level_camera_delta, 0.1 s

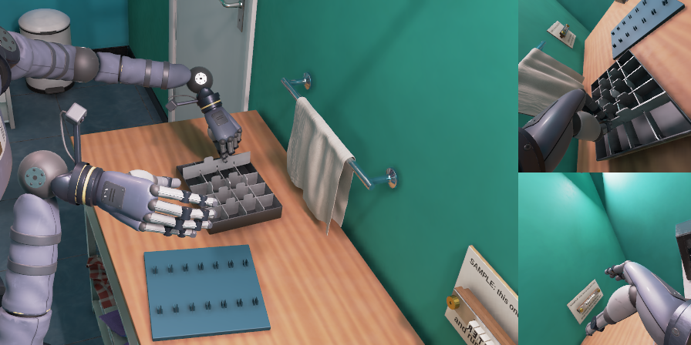R -48 691 858, 85 33 41, 51 -29 -81, 96, tips 15 -12 123, 21 106 124, 4 106 125, -13 107 122, -28 104 102. L 1 1149 1597, 19 98 4, -53 7 84, 0, tips 15 -38 124, 17 -50 125, 7 -45 63, -10 -43 56, -22 -42 51. Base. Camera 1227, 5 60 80, 100 -8 0

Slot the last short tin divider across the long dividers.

R500500500 L501508500499500502500t502488496i501507498m500500500r500500500l501500501 B500500500
